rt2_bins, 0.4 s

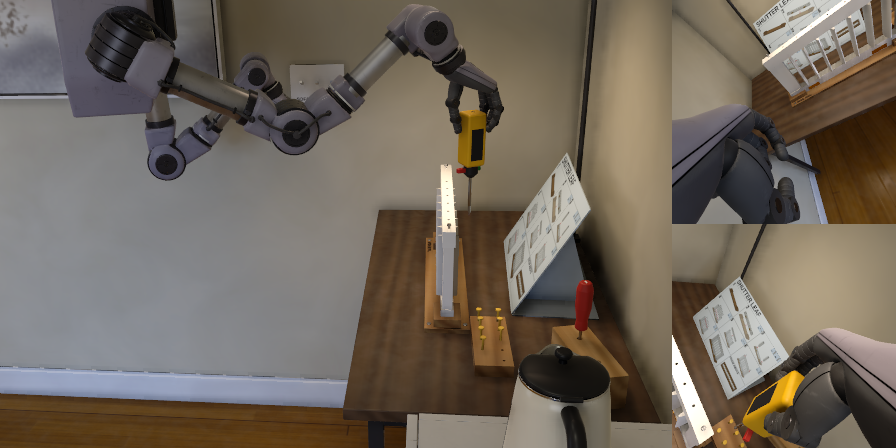R 688 -220 466, -2 -1 -100, 97 24 -2, 35, tips 15 22 124, 23 72 125, 5 72 125, -13 72 122, -32 67 109. L 368 286 306, -12 5 -99, -99 0 12, 9, tips 15 -29 108, 22 -63 109, 5 -43 74, -11 -40 66, -27 -37 60. Base. Camera 229 -1629 853, 12 92 -37, 99 -14 -3

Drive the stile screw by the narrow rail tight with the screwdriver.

0 128 128 128 128 128 128 200 129 128 128 128 128 128 128 128 128 128 128 128 128 128 128 128 128 128 128 128 128 231 128 128 128 128 128 128 128 128 128 128 128 128 128 128 128 95 138 137
